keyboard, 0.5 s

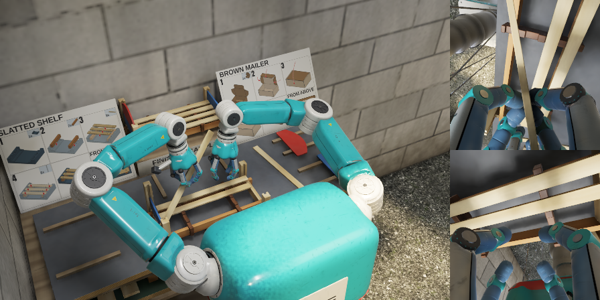R -25 1105 1146, -11 98 -18, 78 -3 -62, 41, tips 0 -27 123, 27 0 124, 0 27 123, -28 0 124. L -124 1073 1080, 20 98 -6, -97 21 14, 6, tips 0 13 119, 9 0 116, 0 -7 116, -7 0 117. Base. Camera 1293, -1 66 75, 100 2 0

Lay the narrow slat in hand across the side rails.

R> d86 r15 w36 k15 e29 j7 L> d58 f88 w13 i4 e10 j9 z10 thumb 0 7 6 index 10 0 8 middle 0 -10 9 ring -11 0 9
